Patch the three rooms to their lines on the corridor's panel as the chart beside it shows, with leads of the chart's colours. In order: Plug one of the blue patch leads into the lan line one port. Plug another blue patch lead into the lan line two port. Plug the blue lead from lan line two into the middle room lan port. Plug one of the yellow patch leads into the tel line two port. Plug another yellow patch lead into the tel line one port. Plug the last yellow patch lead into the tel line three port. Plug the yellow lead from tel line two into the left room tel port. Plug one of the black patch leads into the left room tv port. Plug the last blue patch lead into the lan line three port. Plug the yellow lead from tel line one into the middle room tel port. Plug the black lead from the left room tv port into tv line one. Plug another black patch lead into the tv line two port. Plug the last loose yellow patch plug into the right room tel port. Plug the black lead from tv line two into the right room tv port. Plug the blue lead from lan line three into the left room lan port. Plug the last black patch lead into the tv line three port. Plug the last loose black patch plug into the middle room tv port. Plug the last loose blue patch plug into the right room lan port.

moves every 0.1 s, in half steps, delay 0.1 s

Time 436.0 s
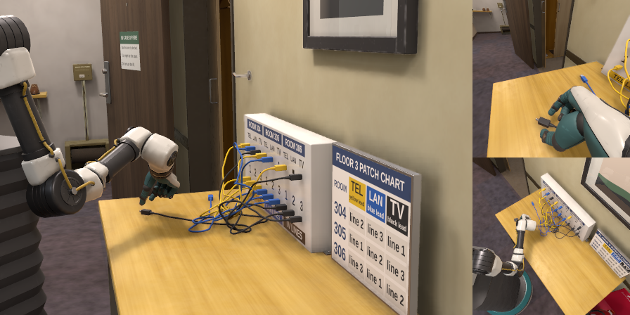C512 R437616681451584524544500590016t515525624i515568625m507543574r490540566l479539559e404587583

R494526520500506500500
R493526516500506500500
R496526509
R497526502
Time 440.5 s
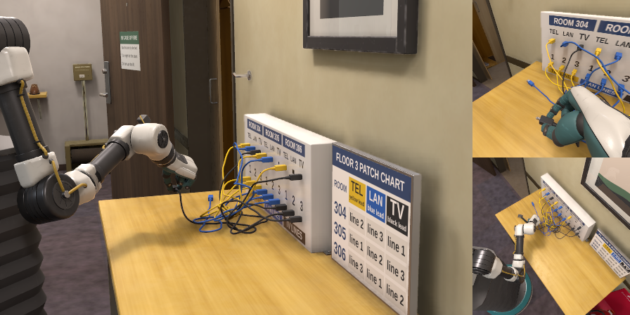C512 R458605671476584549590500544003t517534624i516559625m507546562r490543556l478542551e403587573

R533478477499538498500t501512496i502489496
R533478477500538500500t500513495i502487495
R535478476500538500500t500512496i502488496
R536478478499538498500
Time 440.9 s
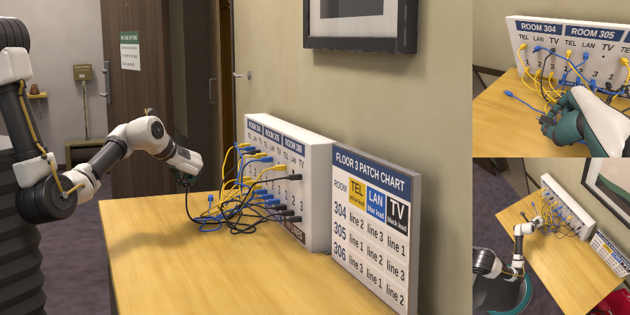C512 R466601666490584554598500519003t518534624i516559625m507545562r490543556l478542551e402587573

R534478479499538498500t500513496i502487496
R532478480500538500500t500512497i502488496
R534478479500538500500
R532478480500538500500
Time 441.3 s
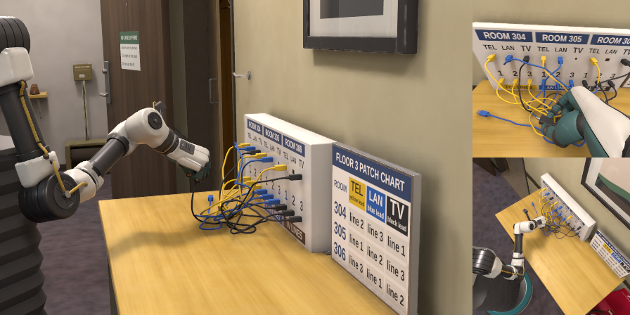C512 R474597662504584555600500492003t517534624i516559625m507545562r490543556l478542551e402587576

R535478481499540498500t500512496
R533480482499540498500
R533480482500538500500
R533480482500538500500
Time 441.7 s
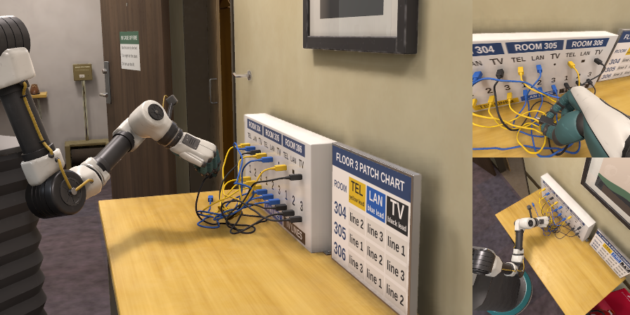C512 R482594657520583551594500465003t517534624i516559625m507545562r490543556l478542551e404587582

R536480482500538500500
R534480483500538500500
R537480484499538498500
R535480485499538498500
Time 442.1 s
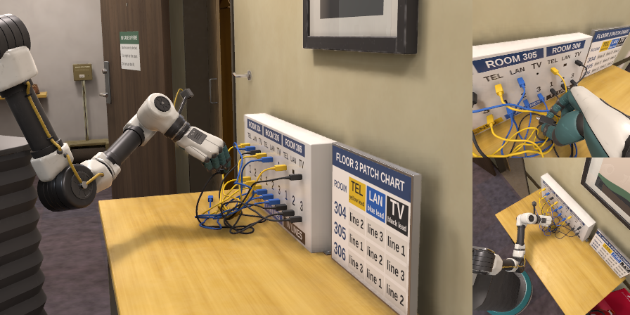C512 R490590653532583545581500441003t517534624i516559625m507545562r490543556l478542551e408585589

R537482487500538500500
R537482487500538500500
R537482487498538501500
R538484489498538501500
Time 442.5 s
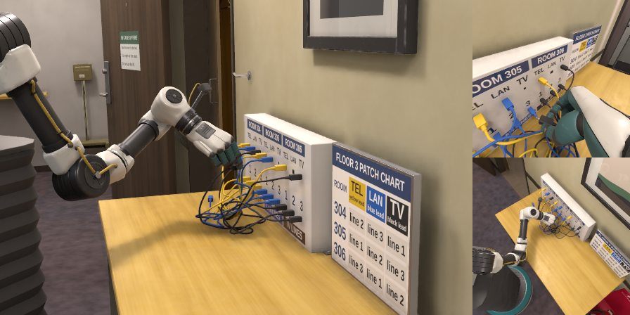C512 R500587650544584533560500420003t517534624i516559625m507545562r490543556l478542551e415581599

R538484493500538500500
R537488496500538500500
R538488497500536500500
R537492498499530498500
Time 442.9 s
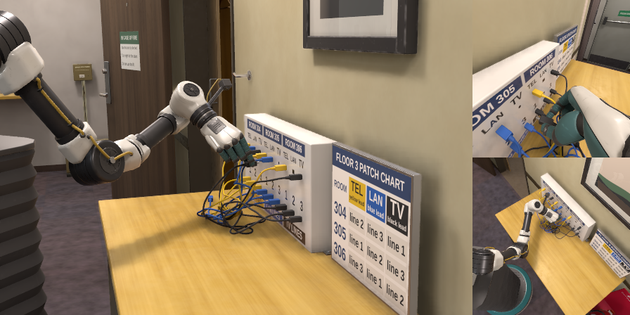C512 R507585648550584521539500408003t517534624i516559625m507545562r490543556l478542551e421576607

R533496503499524498500
R530502510
R524504516
R514504510
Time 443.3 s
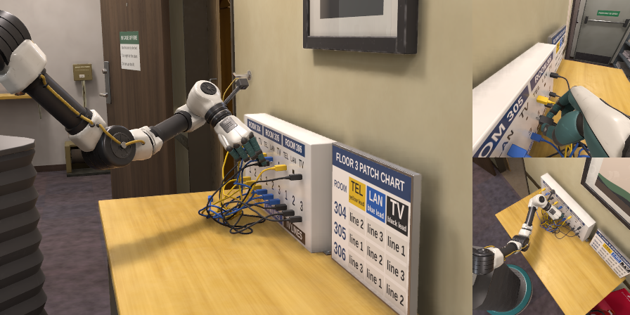C512 R515586649553584514526499403003t517534624i516559625m507545562r490543556l478542551e426569615

R503498505
hold
hold
hold
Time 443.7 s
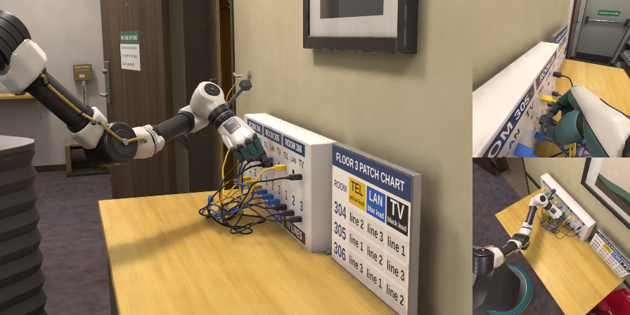C512 R516586651553584514526500403003t517534624i516559625m507545562r490543556l478542551e427567616

hold
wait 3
R501494502500500504500
R505494504500500507500
R507492503500500507500
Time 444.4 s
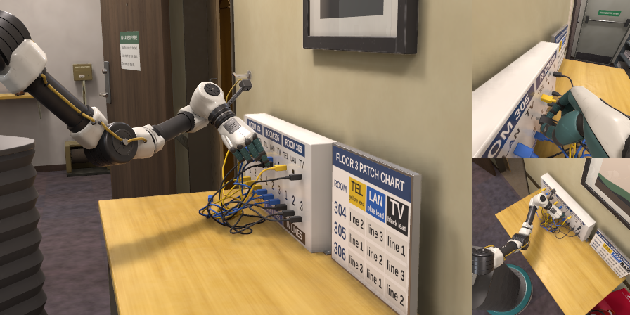C512 R516586651552584514526500403003t517534624i516559625m507545562r490543556l478542551e427567617

R506496501
R506496501
R506496501
R504494502499502498500
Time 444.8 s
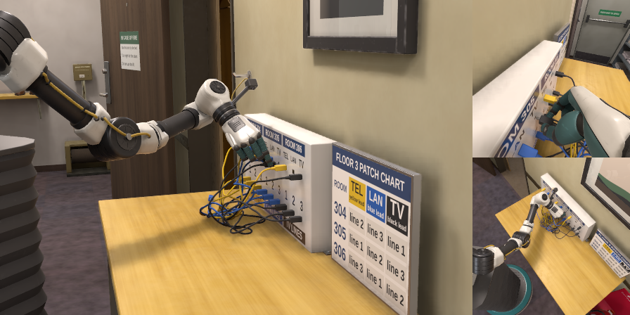C512 R518586651549586514526501403003t517534624i516559625m507545562r490543556l478542551e429564618

R505496504
R508496505500504500500t502514495i502485494
R509496506502506499500t503517494i503482492
R508494505502506499500t504519493i504480491
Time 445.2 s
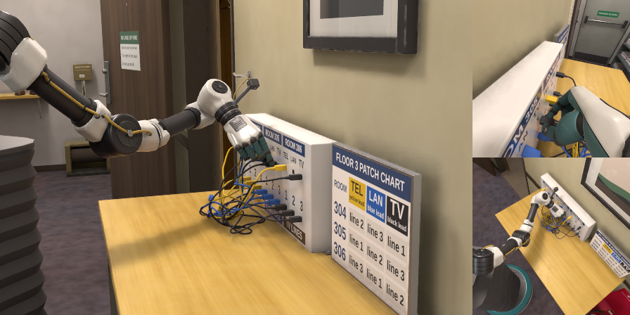C512 R519586652550586512524500403003t516535624i516559625m507545562r490543556l478542551e430562620

R506496506t504522492i504477490
Rt505524490i504475488
Rt505525490i502473487
hold
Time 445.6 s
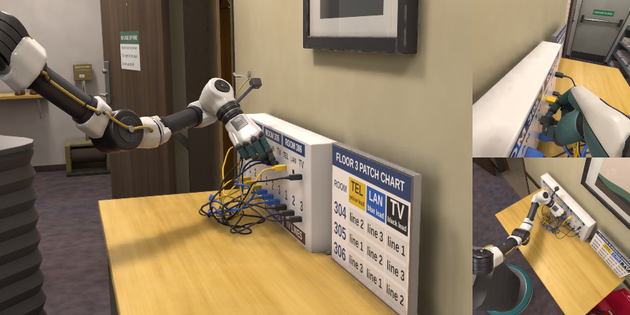C512 R520586652550586511521500402002t515535624i517559625m507545562r490543556l478542551e430560622

Rt506525489i505474488
hold
hold
R500496500500500500500t503513496i502486495
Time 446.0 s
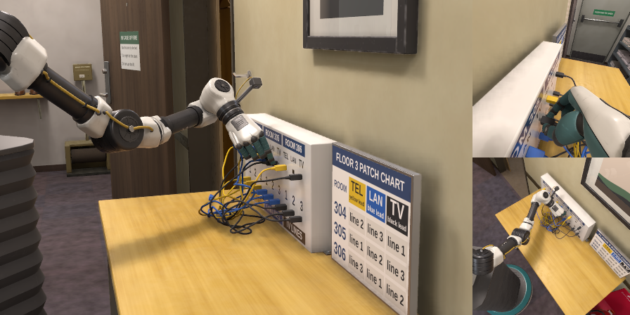C512 R520586652550586511521500402002t516535624i516559625m507545562r490543556l478542551e430560622

R499496498t500499500i500499500
R499498498502502499500t500498500i500502500
R494500499501502497500t500497500i500503500
R486502497501504494500
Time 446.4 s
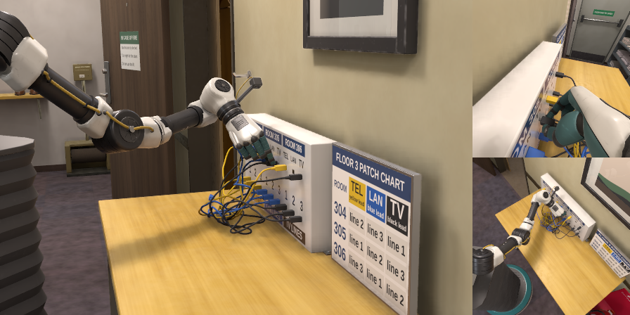C512 R520586652550586511521501402005t515533624i516560625m507545562r490543556l478542551e430560621

R475502494501506494500
R471500492t500498500m500500502r500499502l500499501
R471498492501502497500m500497505r500500504l501498506
R481498495i500501500m499498508r500499504
